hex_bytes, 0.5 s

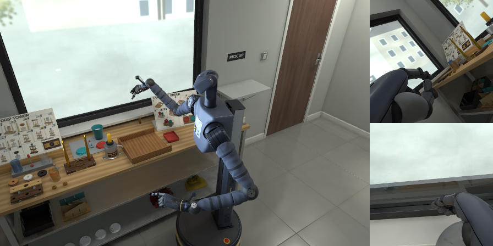R -425 910 1964, -65 74 -15, -23 0 97, 96, tips 15 -12 123, 21 106 124, 4 106 125, -13 107 122, -28 104 102. L -140 1179 1056, -73 66 17, 63 75 -22, 0, tips 33 -78 94, 28 -110 121, 6 -40 64, -10 -37 59, -22 -38 54. Base. Camera 2041, 0 51 86, 100 -1 0

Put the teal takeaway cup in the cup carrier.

7F08067FC800800800000800800800800800800800800800800800800800800800803801805800800800FFF800800800800800800800800800800800800800800800B5083A9C0
